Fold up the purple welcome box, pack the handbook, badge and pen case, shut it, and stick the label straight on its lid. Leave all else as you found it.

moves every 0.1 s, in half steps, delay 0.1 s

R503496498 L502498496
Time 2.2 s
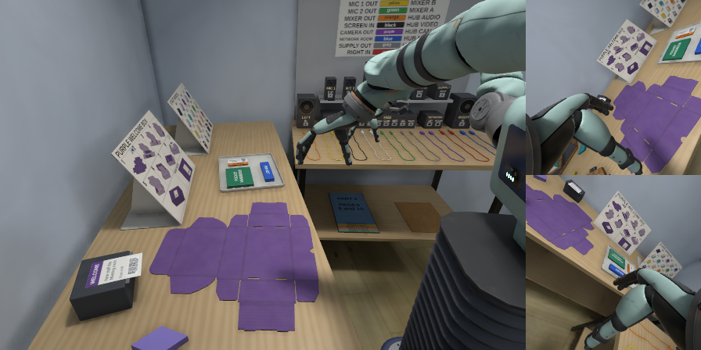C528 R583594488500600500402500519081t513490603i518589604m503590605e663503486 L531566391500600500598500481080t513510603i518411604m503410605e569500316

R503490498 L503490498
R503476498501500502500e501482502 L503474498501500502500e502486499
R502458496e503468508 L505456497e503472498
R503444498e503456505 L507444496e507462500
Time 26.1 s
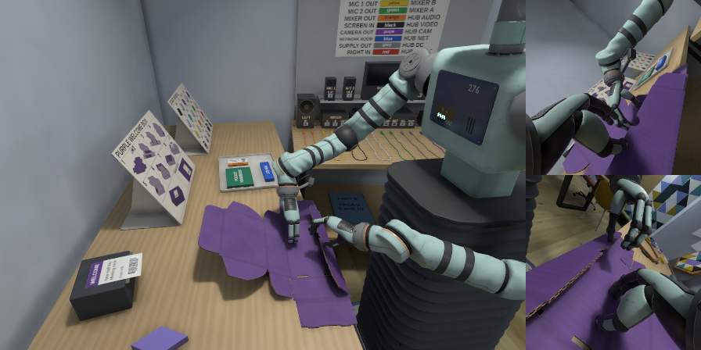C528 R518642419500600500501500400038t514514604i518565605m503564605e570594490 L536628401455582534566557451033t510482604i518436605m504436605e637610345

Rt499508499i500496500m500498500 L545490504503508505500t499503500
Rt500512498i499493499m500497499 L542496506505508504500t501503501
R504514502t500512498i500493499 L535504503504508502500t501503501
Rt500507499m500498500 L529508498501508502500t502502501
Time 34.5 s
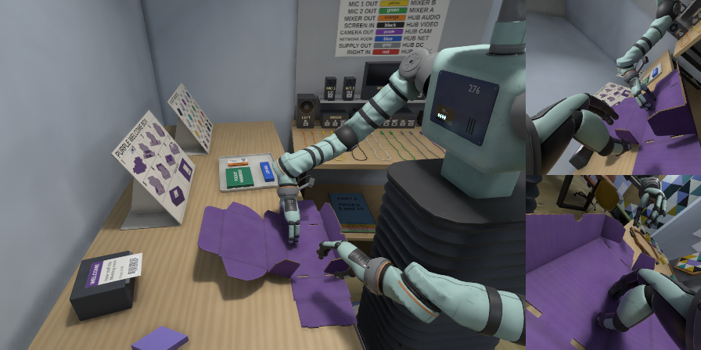C528 R519642419500600500501500400033t513517604i517563605m503563605e570594490 L540622366457579542556561444036t512485605i518436605m504436605e643595313

L567566478509460511500
L539570491503480505500
L511566502501494502500
L490554507500498500500
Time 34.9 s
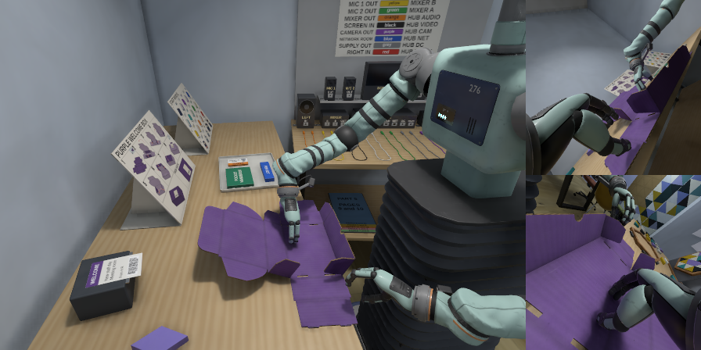C528 R519642419500600500501500400033t513517604i517563605m503564605e570594490 L551636362443574536563567461036t512485605i518436605m504436605e658602334

L477536505
L469516504
L466502503
L469496501
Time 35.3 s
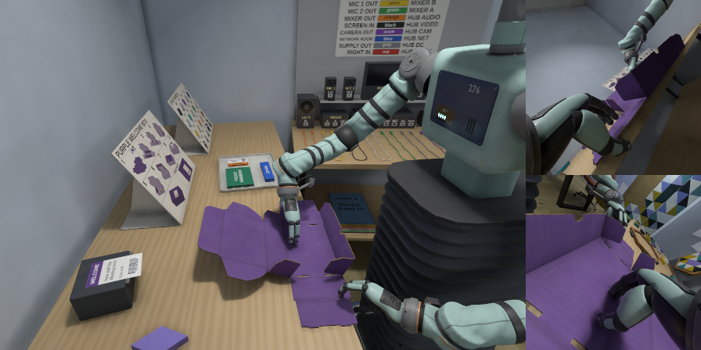C528 R519642419500600500501500400033t513517604i517563605m503563605e570594490 L545643363443574535563568461036t512485605i518436605m504436605e652605336

L477496501
hold
Lt499498499
Lt498497499
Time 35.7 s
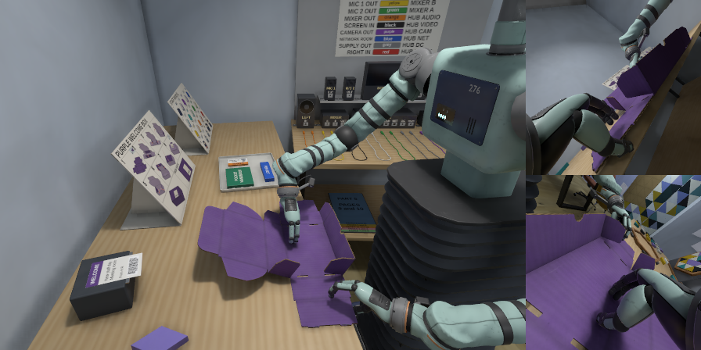C528 R519642419500600500501500400033t513517604i517563605m503563605e570594490 L542643363443574535563567461039t514488605i518436605m504436605e649606335

Lt498496499
L497490502t497496499
L498476501498502501500t497495499
L498464501495506503500t497494499
L501454504493508504500t496493500
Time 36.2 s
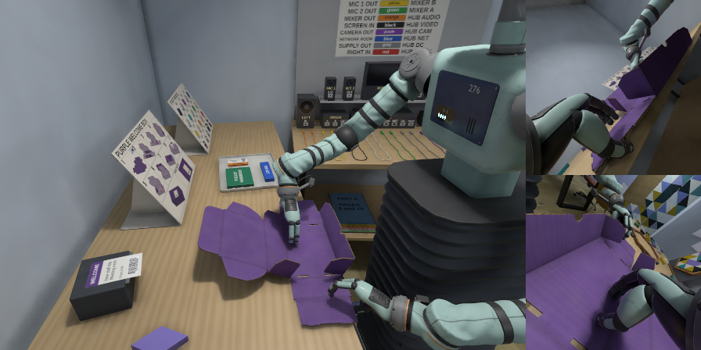C528 R519642419500600500501500400033t513517604i517563605m503563605e570594490 L542641363443574535563567461040t514489604i518436605m504436605e650605334

L500448512488516508500
L503450522480528513500t497494500
L505452530472538519500
L507454536468544521500
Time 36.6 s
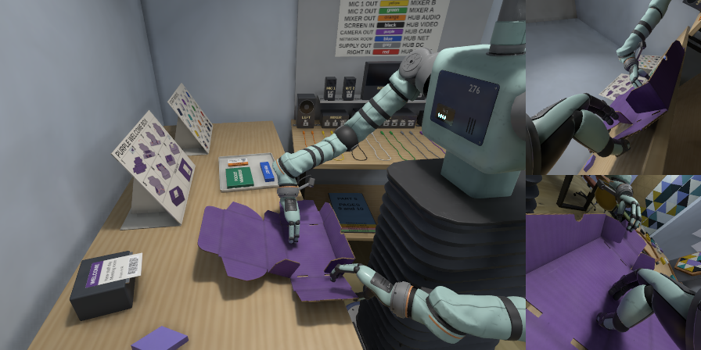C528 R519642419500600500501500400033t513517604i517563605m503563605e570594490 L542631365443574535553566447035t511484604i518436605m504436605e648602326

L507460541465546520500
L508466545465546520500t501498500
L508472549468544521500t501499500
L509478551468544521500t502499500
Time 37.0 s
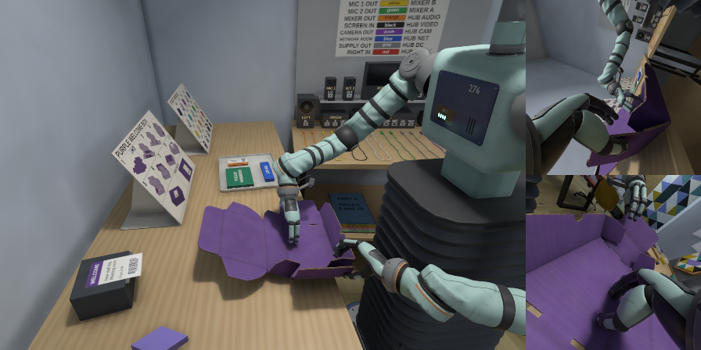C528 R519642419500600500501500400033t513517604i517563605m504563605e570594490 L544622375443574535516552416035t510483604i518436605m504436605e638597316

L508484549469542518500t502499500
L506490546472538516500t503500500
L505494537479528511500
L504496521
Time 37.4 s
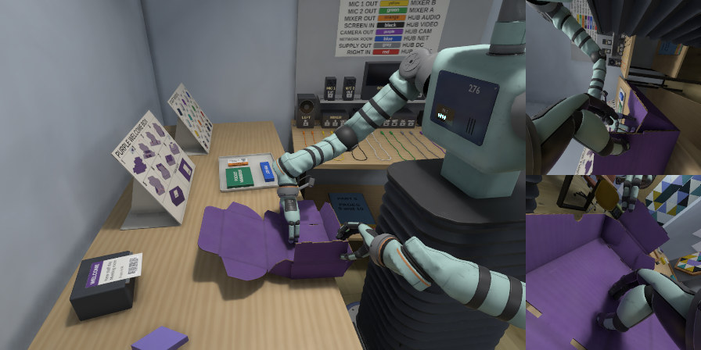C528 R519642419500600500501500400033t513517604i517562605m504563604e570594490 L545620384443574535487534407036t511484605i518436605m504436605e629595313

L501496497505496497500
L496498472520476490500
L494504454530464483500t501499499
L493510449532458479500
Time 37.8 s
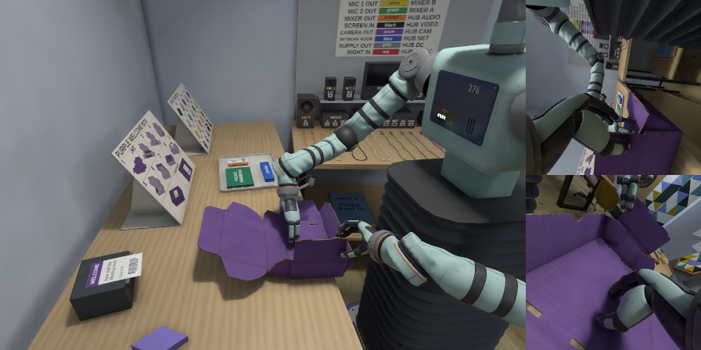C528 R519642419500600500502500400033t513517604i517563605m504563605e570594490 L545620382443574535494539408036t513485605i518436605m504436605e633595313

L493516452532456479500
L493520459531458482500
L498514461525468486500
L509496458513480491500t500501501
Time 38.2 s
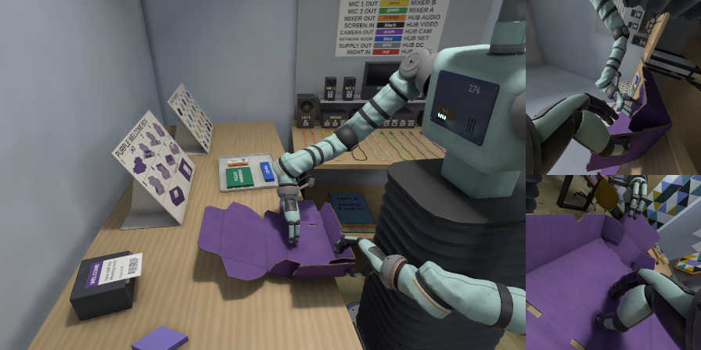C528 R519642419500600500501500400033t513517604i517563605m504563605e570594490 L544624371443574536527558423036t513485604i518436605m504436605e643598317

L515478454505490497500t499501501
L516464447502496499500
L511466455
L503482479
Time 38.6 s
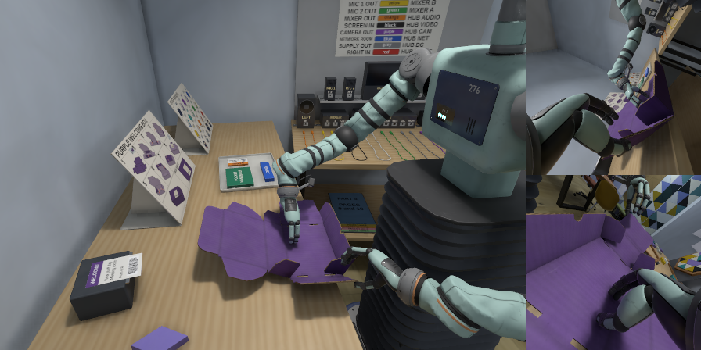C528 R519642419500600500501500400033t513517604i517563605m504563605e570594490 L547619360443574535534560428037t513486605i518436605m504436605e648593313

hold
L499498503
hold
hold
L499486517497488481500t500502500i500498500m500498500
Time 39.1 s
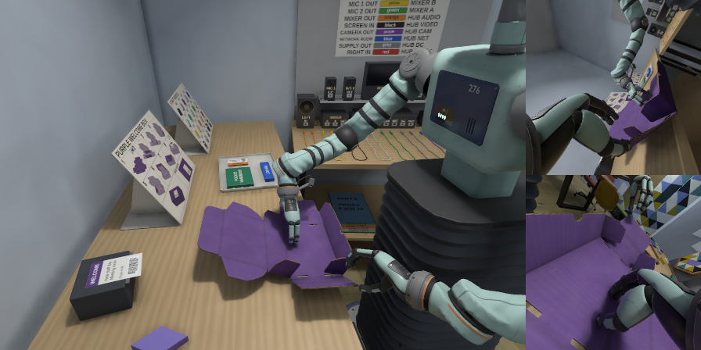C528 R519642419500600500501500400033t513517604i517563605m504563605e570594490 L547618359443574535534560428037t513486605i518436605m504436605e648592312

L499470534496474464500t500507500i500492500m500492500e475456447
L500460543496470462500t500513500i500487500m500487500e476496489
L499458546496466457500t500517500i500483500m500483500
L496464548495460456500t500518499i500483499m500482500
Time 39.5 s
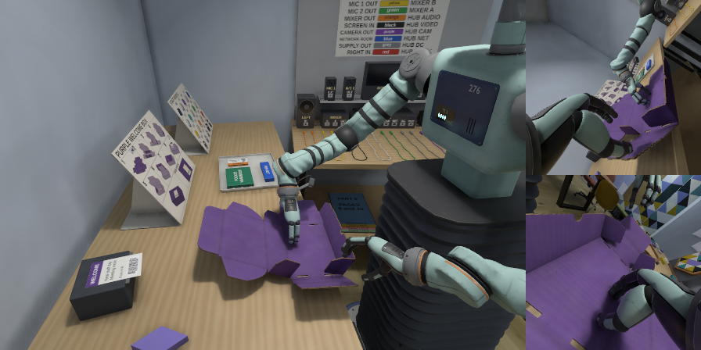C528 R519642419500600500501500400033t513517604i517562605m504563604e570594490 L547613364455586526555549433049t513491605i518429606m503429605e644588307

L494474554494456458500t500514499i500488499m500486500
L499494568495452463500i500493498
L502520587496446472500e456574638
L504542598494444480500e484566666
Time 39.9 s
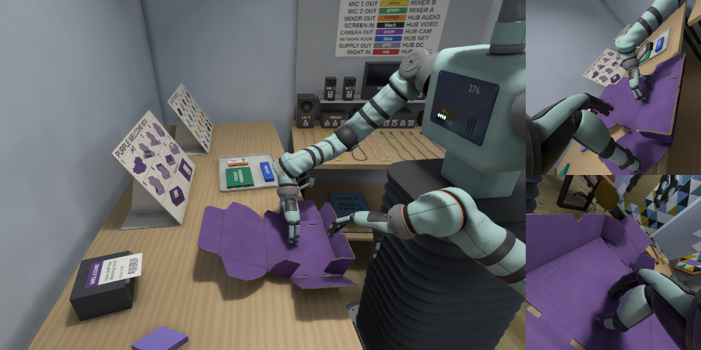C528 R519642419500600500501500400033t513517604i517562605m504563604e570594490 L547609376478597512586525455080t513509603i518412604m503411606e632602322

L506556597492446481500t500501500e494540640
L508576574496462486500e495514570
L505598537498482494500e509500499
L503600508e512496471
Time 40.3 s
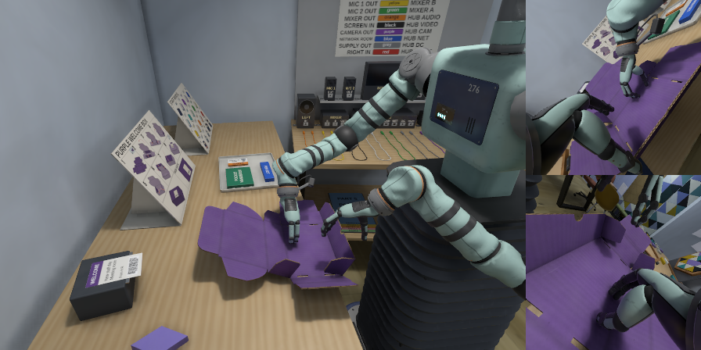C528 R519642419500600500501500400033t513518604i517563605m504564605e570594490 L548625396489599501599511491080t513511603i518414605m503410606e630611348

L503578498e509494473
L491552497e496496483
L472530497e476498492
L466516499e469498496
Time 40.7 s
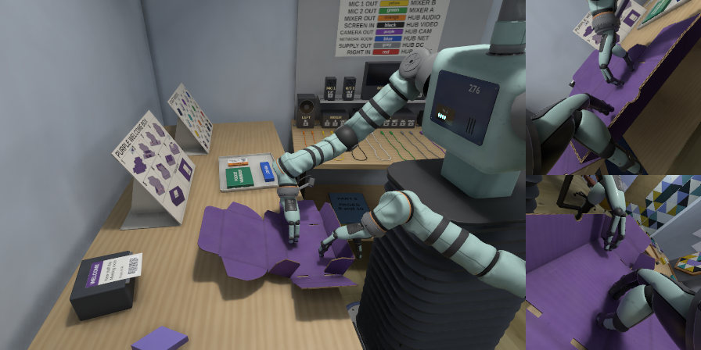C528 R519642419500600500501500400033t513517604i517563605m504563605e570594490 L548639396489599501599511492080t513511603i518414605m503410606e630610345

L473510499500500500500
R503486505 L484510498
R503436505 L492516498
R507394507497504502500t499498500 L499512498
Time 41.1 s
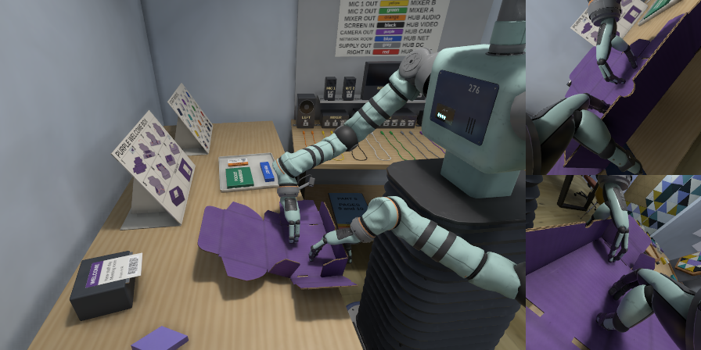C528 R519639420500600501501501400035t513516604i518564605m503564605e568593492 L541643395489599501599511492080t513511603i518414605m503410605e625610344

R520390516489514505500 L504508499
R536416529481526508500e545516561 Li500496498
R552454543472538511500 Lm500502501
R563480552464546514500 Li500496499m500503501
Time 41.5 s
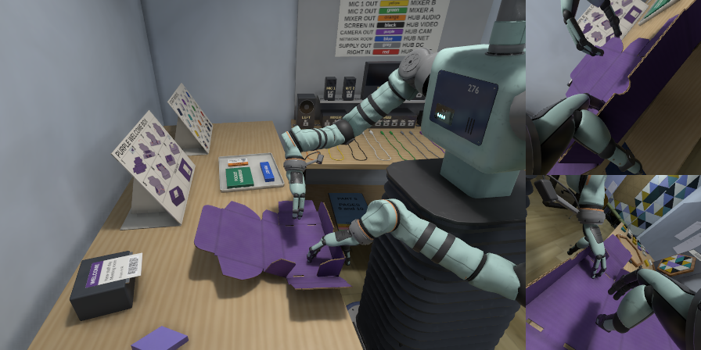C528 R523620423496600493491493401037t512515604i518564605m503564605e572593502 L541644395488599501599512492080t513511603i518413605m503408605e625610344

R565486556462548515500 Li501496498
R564488554463550517500e679546522 Li501496498m500504501
R564488551463550517500e693534496 Li500499500
R566488550463548517500e697514479 Lt501499500
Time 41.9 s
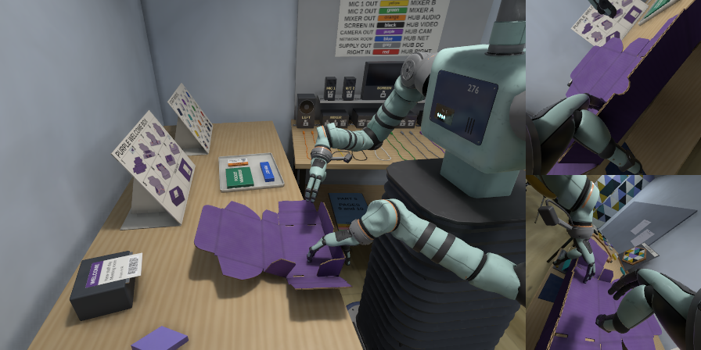C528 R536617434478593471459464416037t512514604i518564605m503564605e606604512 L541644396488599501599512492080t513511603i518410604m503408604e625610344

R566488550465548516500 Li500502501m501505502
R551490541473540513500 Li500502501
R523494521487520506500 Lm500506502
R503498505497506502500 Lt500500499
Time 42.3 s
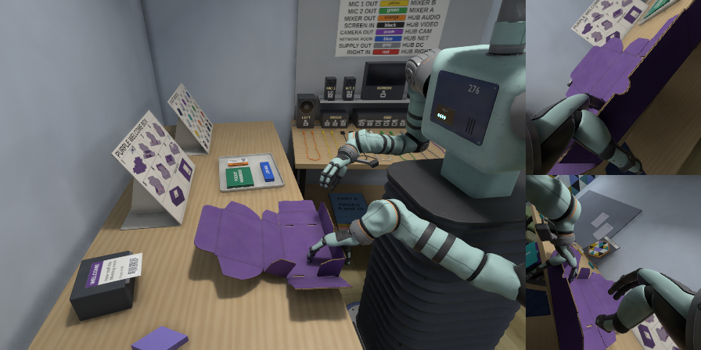C528 R549614444456580460440440446037t512514604i518564605m503564605e645603506 L542644395488599501599512492080t513510603i518411604m503407605e625610344

Lm500508501
Lm501508502
Lt500499500m501508502
Lt500498501
